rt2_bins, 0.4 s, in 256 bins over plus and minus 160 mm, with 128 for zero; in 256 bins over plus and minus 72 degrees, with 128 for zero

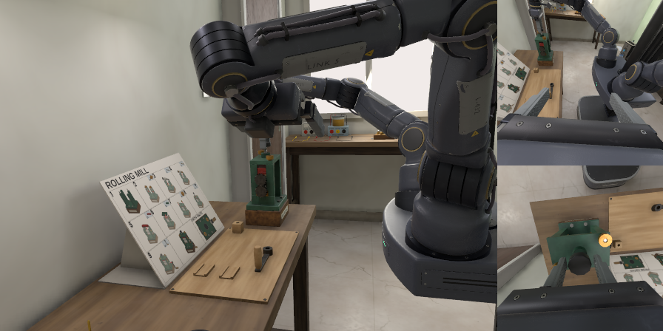R 558 -322 267, 0 0 -100, 2 100 0, 48. L 358 349 389, -15 -87 -47, -99 16 2, 110. Base. Camera 232 996 459, 28 -94 -19, -96 -27 -5

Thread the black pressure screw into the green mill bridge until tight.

0 128 128 128 128 128 128 173 128 128 128 128 128 128 0 128 128 128
